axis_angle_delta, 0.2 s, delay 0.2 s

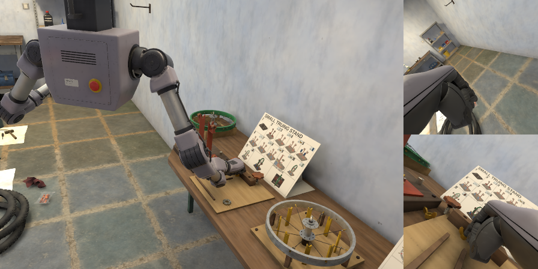R 369 -538 29, 40 -30 -87, 69 -52 50, 0, tips 21 44 80, 20 47 125, 5 44 74, -11 40 66, -27 37 60. L 440 420 282, 0 0 -100, -93 -37 0, 0, tips 21 -44 81, 20 -47 125, 5 -44 74, -11 -40 66, -27 -38 60. Base. Camera -997 -593 871, 89 17 -42, 21 -98 6

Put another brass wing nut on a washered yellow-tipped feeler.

right position: -1.8 0.0 -0.1; rotation: 0.40 0.81 0.42 0.2; thumb: 0.0 0.0 0.0; index: 0.0 0.0 0.0; middle: 0.0 0.0 0.0; ring: 0.0 0.0 0.0; little: 0.0 0.0 0.0
left position: 0.0 0.0 0.0; thumb: 0.0 0.0 0.0; index: 0.0 -0.1 0.0; middle: 0.0 0.0 0.0; ring: 0.0 0.0 0.0; little: 0.0 0.1 0.0
base: 0.0 0.0 0.0
